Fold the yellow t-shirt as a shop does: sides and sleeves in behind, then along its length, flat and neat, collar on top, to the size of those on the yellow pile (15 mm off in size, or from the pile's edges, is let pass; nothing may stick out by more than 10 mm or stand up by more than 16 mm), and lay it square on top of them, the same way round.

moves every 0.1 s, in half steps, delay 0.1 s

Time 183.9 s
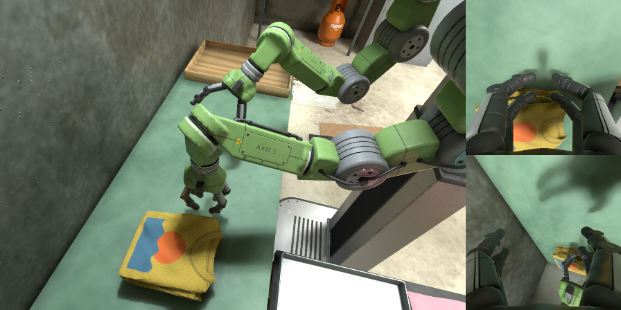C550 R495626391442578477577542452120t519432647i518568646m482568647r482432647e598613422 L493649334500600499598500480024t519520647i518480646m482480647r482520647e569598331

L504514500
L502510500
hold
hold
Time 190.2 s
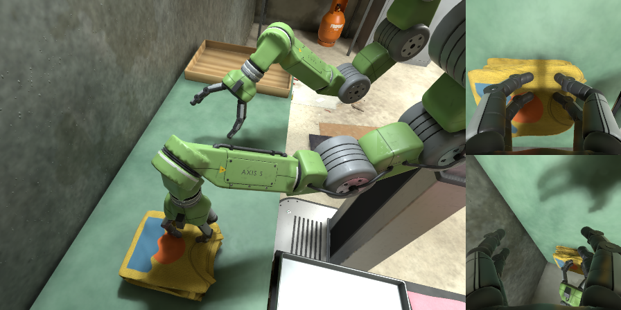C550 R495626391442578477577542452120t519432647i518568646m482568647r482432647e598613422 L485649316500600500598500480031t519524647i518477646m482476647r482524647e561598327

hold
Li500499501
L504498500
L504492500
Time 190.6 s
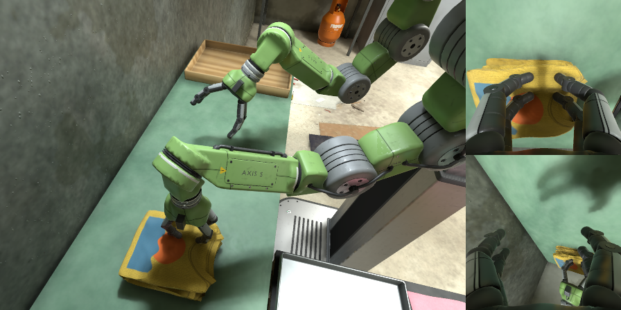C550 R496626391442578477577542452120t519432647i518568646m482568647r482432647e598613422 L485650316500600500598500480031t519524647i518477646m482476646r482524647e561598327

L502484500
L502474500i500499500
L502466500
L502462502
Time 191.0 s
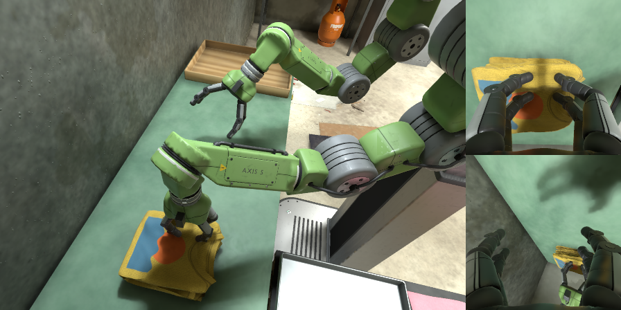C550 R495626391442578477577542452120t519432647i518568646m482568647r482432647e598613422 L485646315500600500598500480032t519524646i518476647m482476646r482524647e561597326

L502462502
L502468502i500501500
L502476500
L502484502
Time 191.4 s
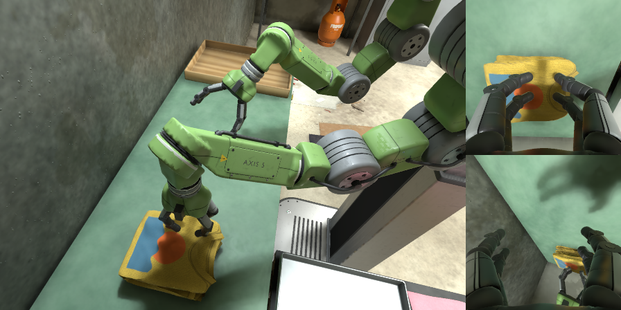C550 R495626391442578477577542452120t519432647i518568646m482568647r482432647e598613422 L485639316500600500598500480032t519524646i518476647m482476646r482524647e560594326

L502490502
hold
L502498500
hold
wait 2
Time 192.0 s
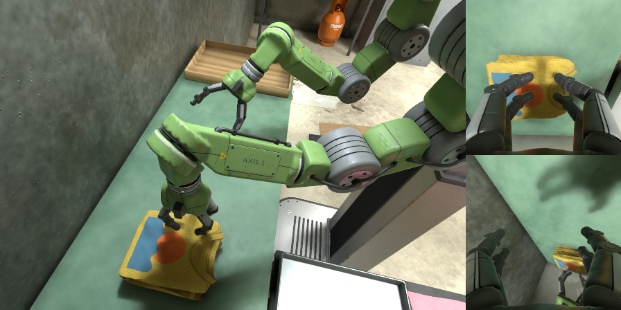C550 R495626391442578477577542452120t519432647i518568646m482568647r482432647e598613422 L485638316500600500598500480032t519524646i518476647m482476646r482524647e560593326

L496496496
L489496491
L477494484
L468494476e463496489
L460492469e455494483
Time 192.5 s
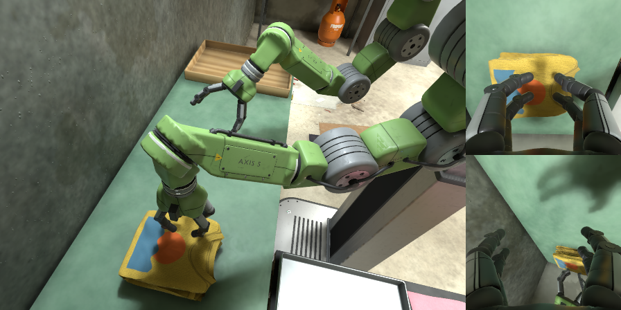C550 R496626391442578477577542452120t519432647i518568646m482568647r482432647e598613422 L482638314500600500598500480032t519524646i518476647m482476646r482524647e557592326

Re496504498 L455494465e451492482
L453492465
L455496465500498502500
L458500469
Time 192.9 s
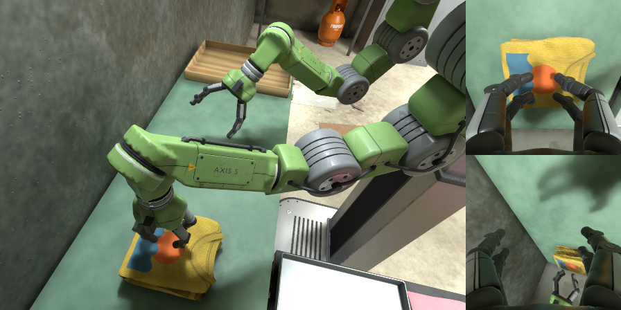C550 R495626391442578477577542452120t519432647i518568646m482568647r482432647e597614422 L473637307501600500598499480032t519524646i518476647m482476646r482524647e547590322

L462502471
L466506476
L473510482498498502500
L481512487
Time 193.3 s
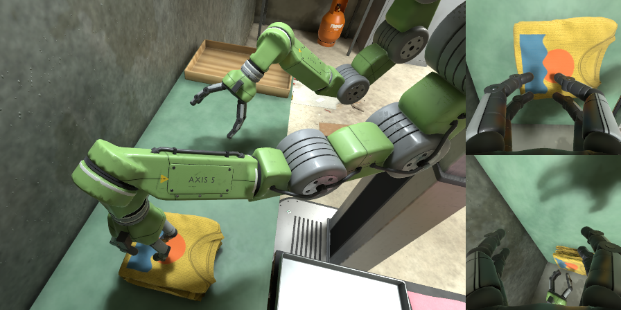C550 R495626391442578477577542452120t519432647i518568646m482568647r482432647e597614422 L464638300501600500598500481032t519524646i518476647m482476646r482524647e538587318

L487514489
L494516494
L498516498
L502518502
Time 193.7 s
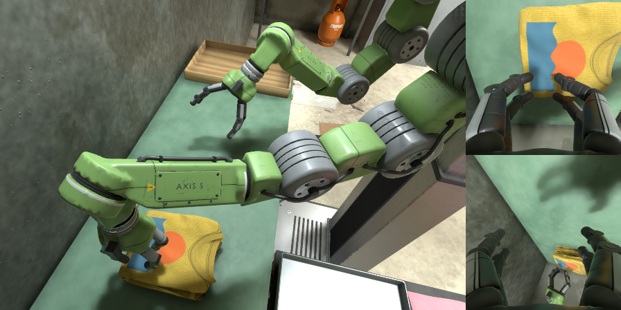C550 R495626391442578477577542452120t519432647i518568646m482568647r482432647e597614422 L461641298500600500598500482032t519524646i518476647m482476646r482524647e535587317

L502520502500498500500
L502522504
L502520504
L504518504
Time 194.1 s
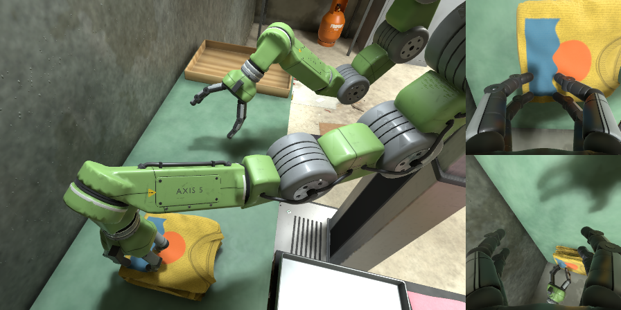C550 R495626391442578477577542452120t519432647i518568646m482568647r482432647e597614422 L461645298501600500598499483032t519524646i518476647m482476646r482524647e535588317

L502516502
L502512502
L502510504
L504508504
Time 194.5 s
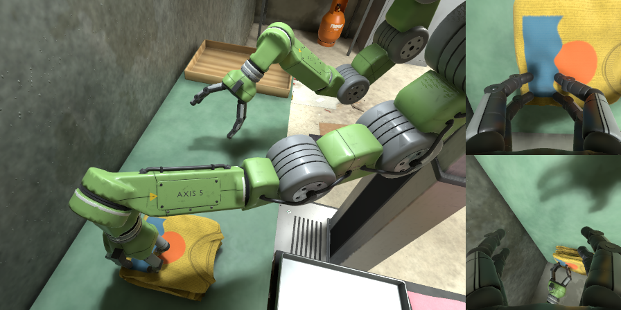C550 R495626391442578477577542452120t519432647i518568646m482568647r482432647e597614422 L461649298500600500598500482032t519524646i518476647m482476646r482524647e535590317

L504506502
hold
hold
L502498502
L502492502
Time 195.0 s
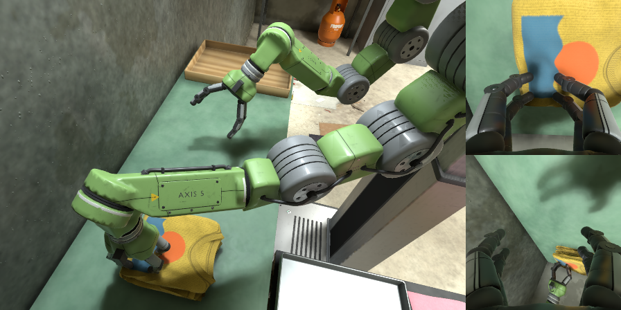C550 R496626391442578477577542452120t519432647i518568646m482568647r482432647e597614422 L461650299500600500598500482032t519524646i518476647m482476646r482524647e536590317

L502484502i500499499
L504474502
L502466502
L502462502i500500501
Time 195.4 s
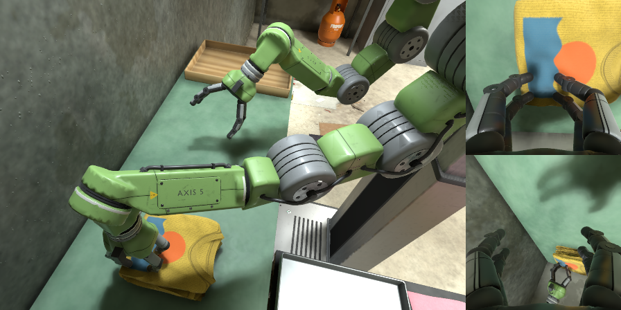C550 R495626391442578477577542452120t519432647i518568646m482568647r482432647e597614422 L461647299500600500598500482032t519524646i518476646m482476646r482524647e536589317

L502464502i500500501
L504468502
L504476500
L502484500
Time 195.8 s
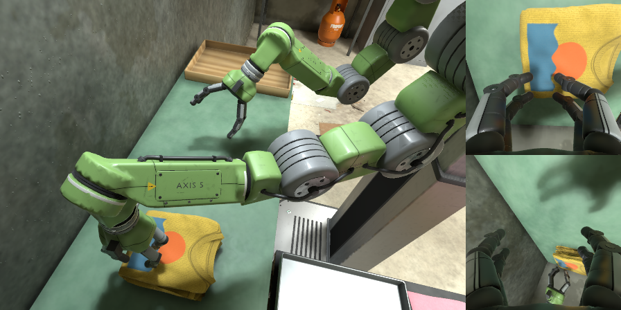C550 R495626391442578477577542452120t519432647i518568646m482568647r482432647e597614422 L461640299500600500598500482032t519524646i518476647m482476646r482524647e535586317

hold
L502494502
hold
hold
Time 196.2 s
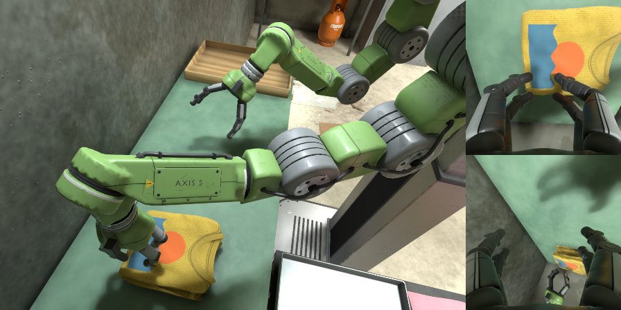C550 R495626391442578477577542452120t519432647i518568646m482568647r482432647e597614422 L461639299500600500598500482032t519524646i518476647m482476646r482524647e535585317

L510498499
L518496497
L531494492
L541492489
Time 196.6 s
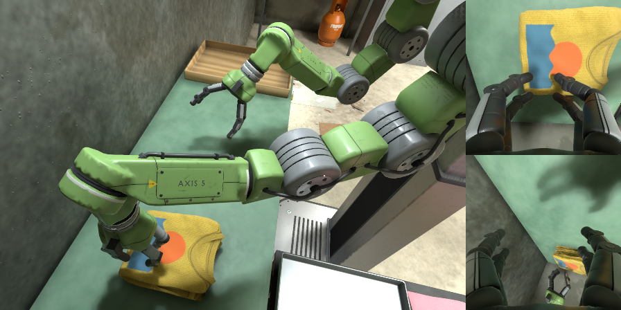C550 R495626391442578477577542452120t519432647i518568646m482568647r482432647e597614422 L462638298500600500598500482032t519524646i518476647m482476646r482524647e537586317

Re498498500 L549496486e536522499
L551496486
L551500486
L547506487
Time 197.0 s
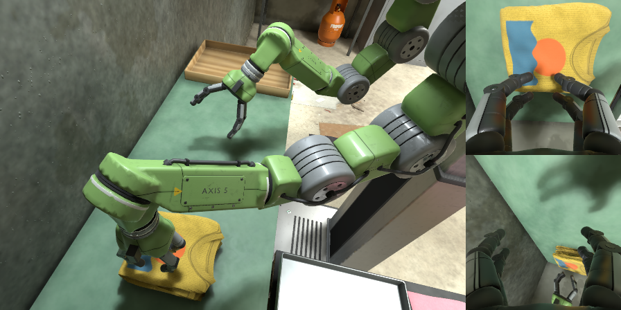C550 R496626391443578477577542452120t519432647i518568646m482568647r482432647e598613422 L471638295500600500598500483032t519524646i518476647m482476646r482524647e544590317

L539510489
L531512492
L522516496
L514520497
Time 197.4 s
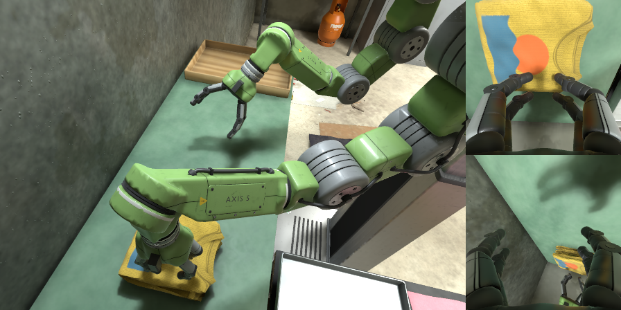C550 R495626391442578477577542452120t519432647i518568646m482568647r482432647e597613422 L479640293500600500598500482032t519524646i518476647m482476646r482524647e551593317

L508522499
L504522500
L502522500
L502520500
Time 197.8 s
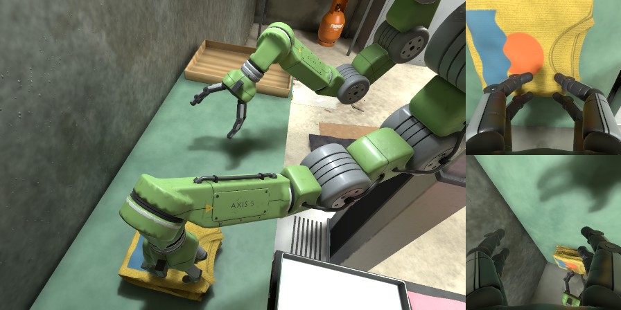C550 R495626391442578477577542452120t519432647i518568646m482568647r482432647e597613422 L481644292501600500598499482032t519524646i518476647m482476646r482524647e552595318

L504518502
L502514502
L502514502
L502512502
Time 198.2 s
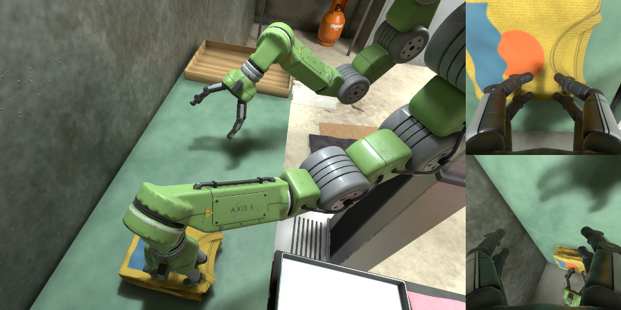C550 R495626391442578477577542452120t519432647i518568646m482568647r482432647e597613422 L481648292500600500598499482032t519524646i518476647m482476646r482524647e553597318

L502508502
hold
hold
hold
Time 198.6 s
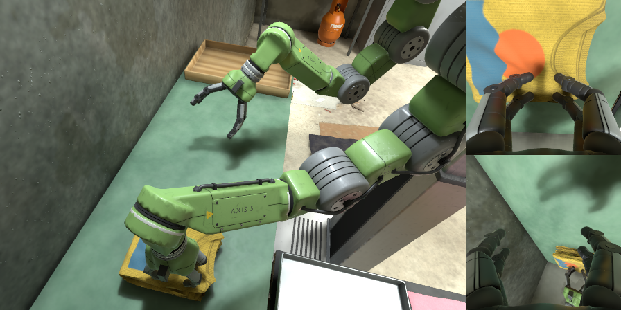C550 R496626391442578477577542452120t519432647i518568646m482568647r482432647e597613422 L481650292500600500598500483032t519524646i518476647m482476646r482524647e553597318

L502498502
L502490502
L504478502r500499500
L504470502
L502470500
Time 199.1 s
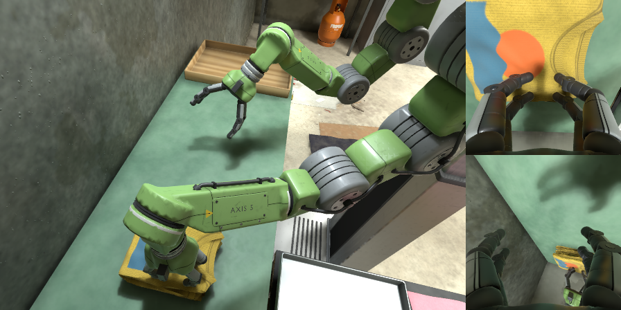C550 R495626391442578477577542452120t519432647i518568646m482568647r482432647e597613422 L481648292500600500598500482032t519524646i518476647m482476646r482524647e553596318

L502476500
Lr500501500
L502494502
hold
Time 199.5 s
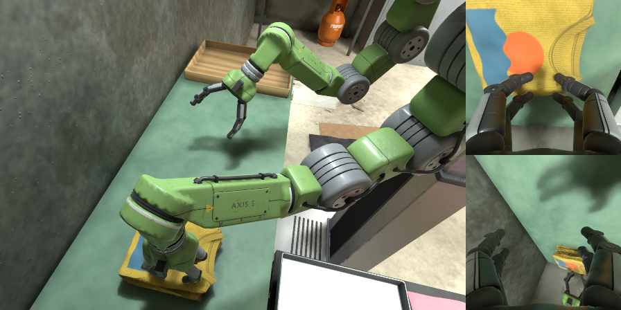C550 R495626391442578477577542452120t519432647i518568646m482568647r482432647e597613422 L481643292500600500598500482032t519524646i518476647m482476646r482523647e552594318

hold
L502496502t500506500i500494500m500494500r500505500
L502492500t500511500i500489500m500489500r500511500
L500486500504502500500t500515500i500484500m500484500r500516500
L498480500t500516500i500483500m500483500r500518500
